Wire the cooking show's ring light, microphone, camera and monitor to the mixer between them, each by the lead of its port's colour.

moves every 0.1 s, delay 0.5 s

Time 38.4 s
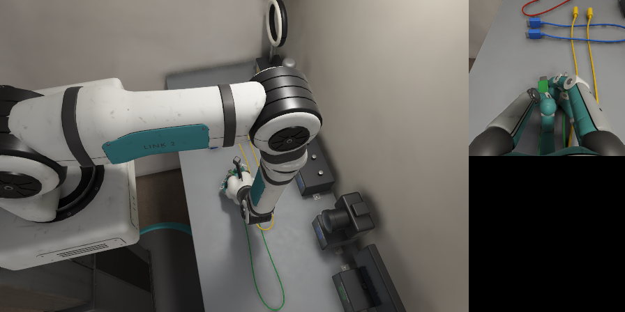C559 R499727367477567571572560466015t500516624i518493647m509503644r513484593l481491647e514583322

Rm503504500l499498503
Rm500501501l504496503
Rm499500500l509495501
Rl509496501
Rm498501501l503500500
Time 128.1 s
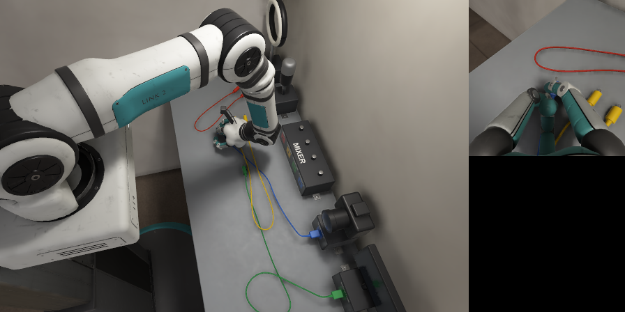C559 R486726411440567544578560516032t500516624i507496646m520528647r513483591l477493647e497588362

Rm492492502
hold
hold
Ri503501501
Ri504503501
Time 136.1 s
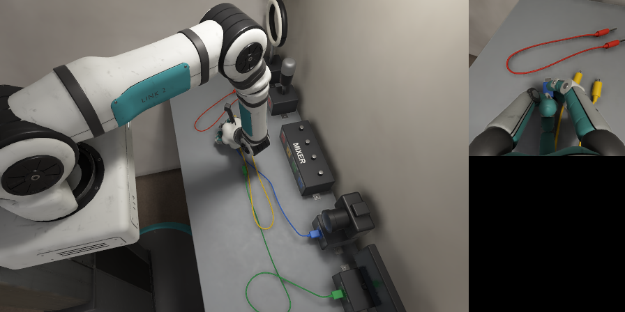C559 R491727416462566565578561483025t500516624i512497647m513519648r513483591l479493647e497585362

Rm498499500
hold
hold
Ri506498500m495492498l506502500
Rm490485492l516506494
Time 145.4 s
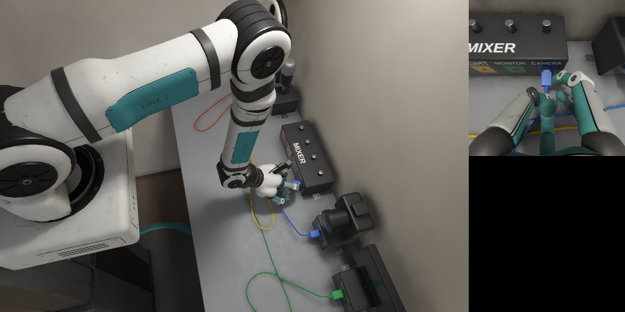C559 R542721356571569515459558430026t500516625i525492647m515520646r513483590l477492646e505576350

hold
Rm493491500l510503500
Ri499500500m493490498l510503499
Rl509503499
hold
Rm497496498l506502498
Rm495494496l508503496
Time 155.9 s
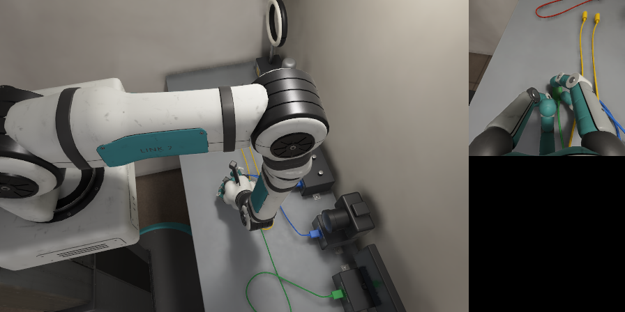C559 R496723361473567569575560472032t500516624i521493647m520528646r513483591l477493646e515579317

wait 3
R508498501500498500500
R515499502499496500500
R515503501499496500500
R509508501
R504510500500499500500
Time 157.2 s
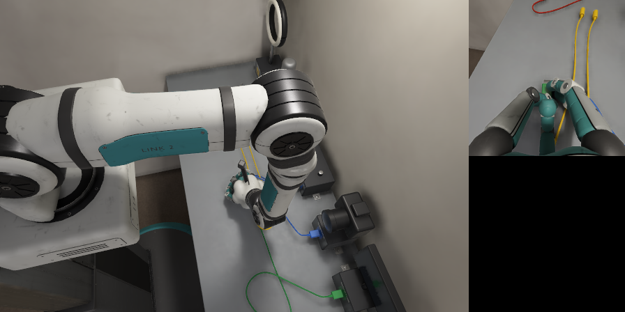C559 R502725362469567567576560475024t500516625i512496647m513518647r513483590l479493646e515581318

Rm489485491l518506491
Rm487482487l520507487
Rm487483487l520507487
Rm485485486l519509486
Rm482487486l518512486
Rm481488486l517513486
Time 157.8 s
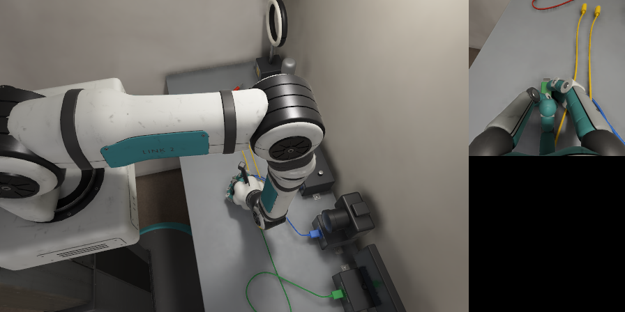C559 R502727362469567567576560475022t500516624i513496646m511515647r513483591l482494647e515583319

hold
Rm482487486
hold
hold
R499490499500506500500
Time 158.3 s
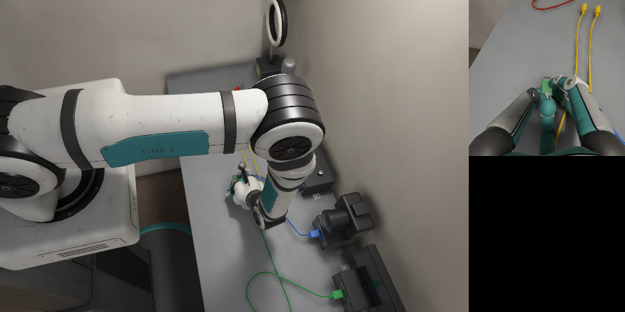C559 R502727362469567567576560475019t500516624i518494647m512510645r513483591l487492644e515583319

R499480499500512500500
R501479499501516500500
R504484500501518500500
R508489501500519500500
R511492502500519500500
R511495503500518500500
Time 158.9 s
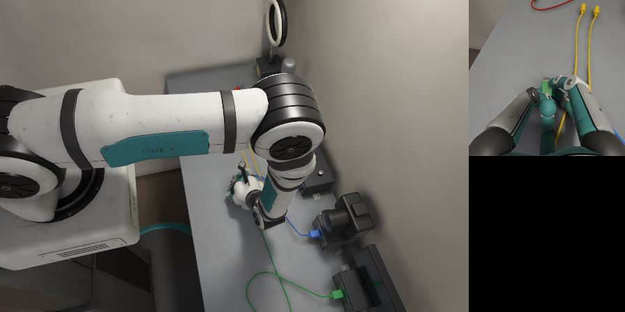C559 R502726362471567568575560473019t500516625i518494647m511511645r513483590l486493644e515582318

R512497503500518499500
R512499503500519499500
R513500503500519500500
R513499504501519500500
R513499504500519499500
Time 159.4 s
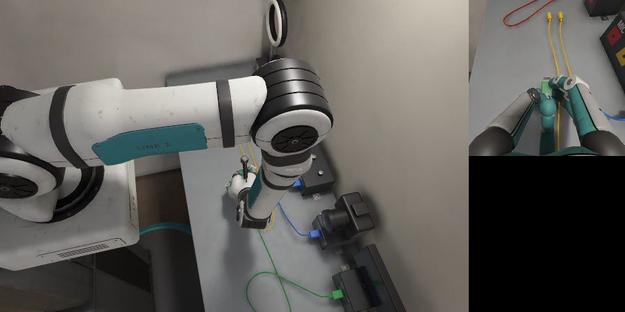C559 R506718363495567574562560450019t500516624i518494647m511511645r513483591l486493644e515574317

R513500503500519499500
R513500504500518500500
R514500504500518500500
R514499504500519500500
R513499504500519499500
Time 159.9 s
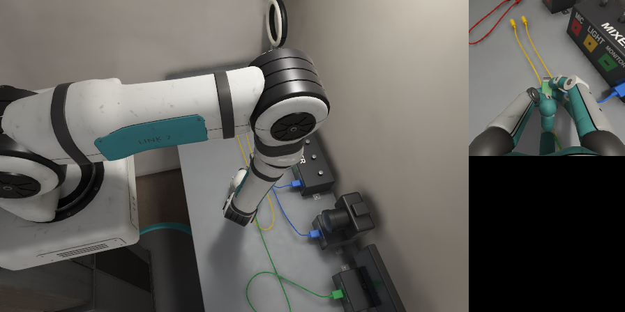C559 R514717365520567571541560432019t500516624i518494647m511511645r513483591l486493644e514574322

R513499504500519499500
R513500504500519500500
R514500504500519500500
R514500504500519499500
R514499505500519499500
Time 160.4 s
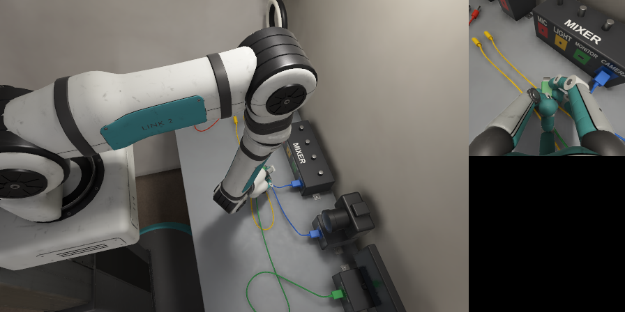C559 R523718367543567560515560422019t500516624i518494647m511511645r513483591l486494644e511575334

R514500505499519500500
R515500504499519500500
R515501504500518500500
R514501504500516500500
R508500502500510500500
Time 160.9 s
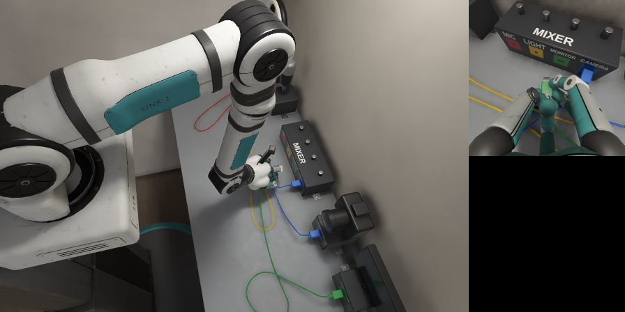C559 R531718369562567542488560421019t500516624i518494647m511511645r513483591l486494644e505575349

hold
R500499499
hold
R500499499499500500500
R500499500498501499500
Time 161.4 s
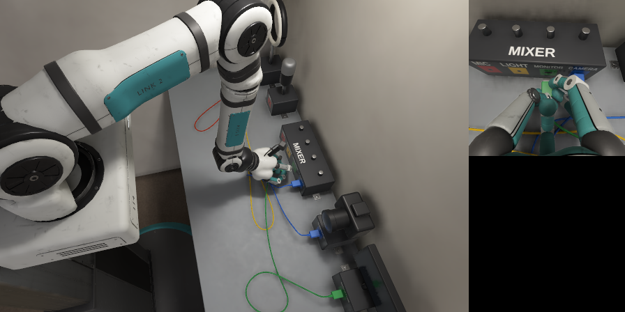C559 R540719371571567519462560429019t500516624i518494647m511511645r513483591l486494644e498575361

R502500501497501498500
R503500501
R504499500499500500500
R505499500
R505499500
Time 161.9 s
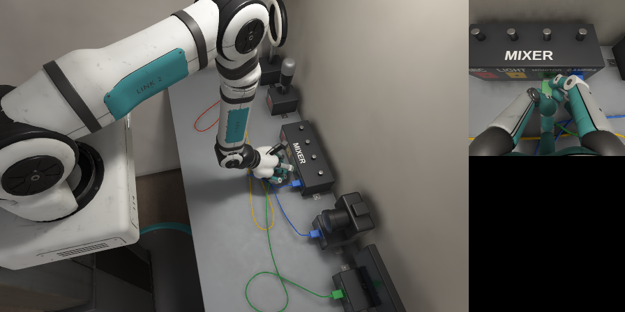C559 R540719371572567516460559430019t500516624i518494647m511511645r513483591l486494644e497575362

R504498500
R504498500
R504499500
R505499500
R505498500
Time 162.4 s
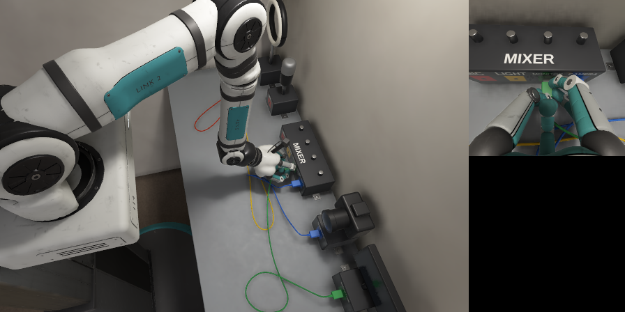C559 R543719372573567513460558429020t500516624i518494647m510512645r513483591l487494644e496575363

R505498501
R505498501
R505499501i503497502
Ri505494504
Ri507492505
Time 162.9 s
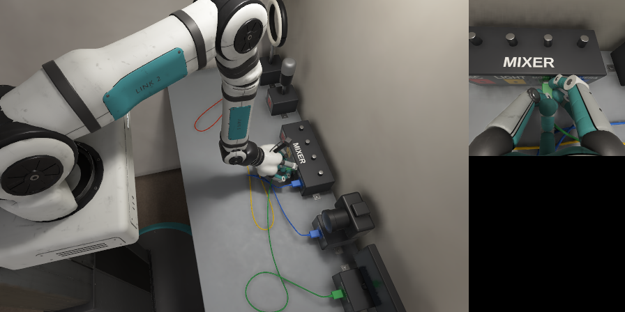C559 R544719372573567513460557429020t500516624i518494647m510514645r513483591l487495643e497575362

Ri509490506
Ri512488505
Rt500503497i510497500m497498496l502503496
Rm506509499l490497499
Ri510497499
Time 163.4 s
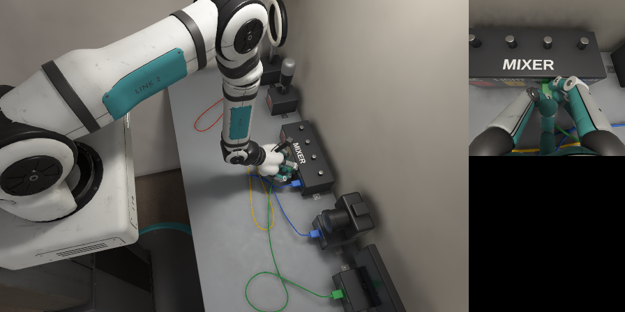C559 R545719372573567513460557429020t500516625i515497645m509513645r513483591l486495643e497575362

R503498500i510496500m506509499l490496499
Rt500502497i513493502m504505501l490496500
Ri517490505m501500501l496498500
Ri520487508m499498501l499500501
Ri519486508m498497501
Ri517486507
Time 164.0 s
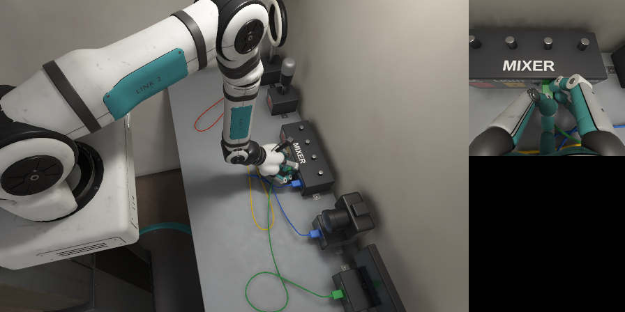C559 R545719373573567513460558429025t500517624i517498642m514520644r513483591l479493642e497575362

Ri515486507
Ri514486506
Ri513487507
Ri512488506
R504497501i511489506
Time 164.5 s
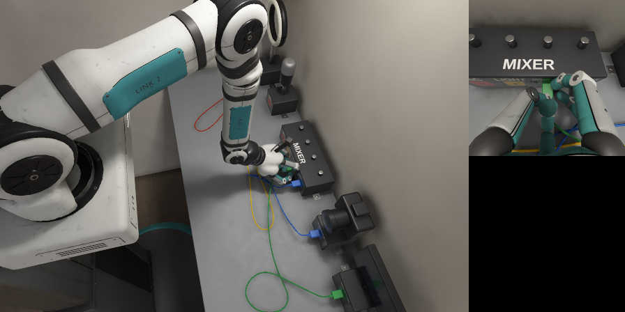C559 R545719372573567513460557429026t500516625i521495641m515521645r513483590l474491642e497575362

R500499500i511490506
R496500498501499500500
R492501496502499501500i511492506
R490501495i510495505
R489501495502500501500i509501505
R489502495i502506502
R492501496501500501500i495506498l501501502
Ri492503497m500500501l502501503
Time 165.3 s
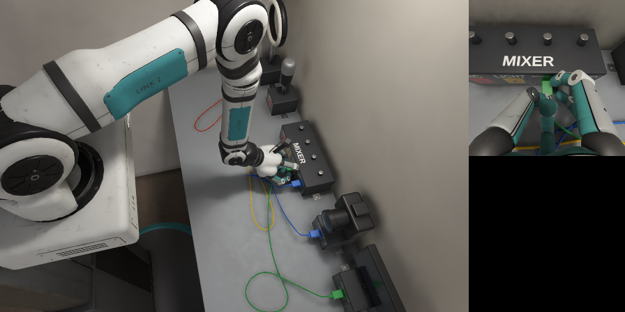C559 R543720372573567514460558429026t500516624i524490645m514520645r513483590l475491642e497576362

Rl502501503
Rl502501502
hold
R500496499
R500494499
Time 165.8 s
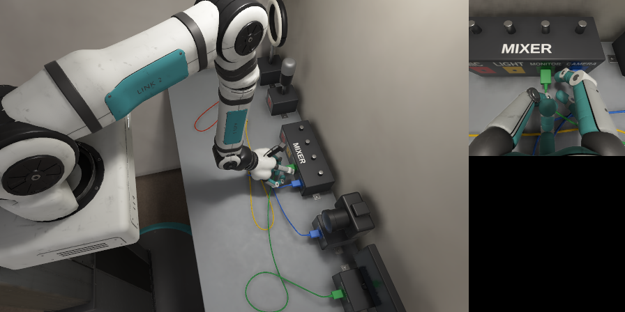C559 R539721370571568516459559430026t500516624i530492649m514520645r513483591l475491643e497576362

hold
hold
hold
Ri498500499m494491500l510503500
hold
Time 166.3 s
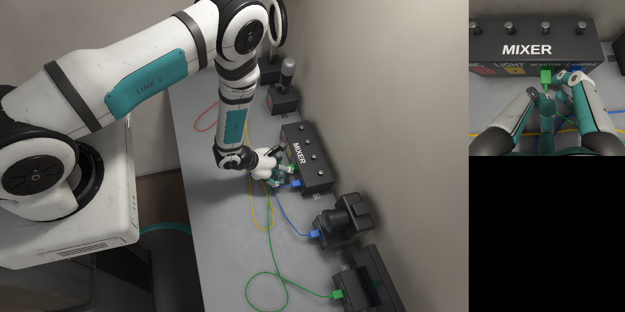C559 R539720370571568516459559431026t500516625i526492647m515520646r513483590l477492646e497576362

Rm494491500l510503500
Rm494491499l510503499
Rm494492499l509503499
hold
hold
Rm498498498l505501498
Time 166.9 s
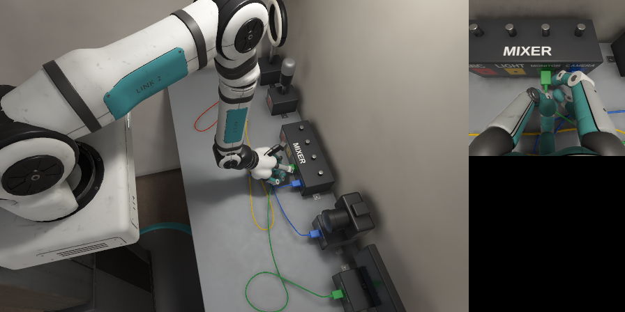C559 R539719370571568516459559430021t500516624i524492646m510514647r513483591l484495647e497575362

Rm497496497l507502496
Rm495495495l509503495
Rm494493495l511504494
Rm492492494l512504493
Rm491491493l513504491
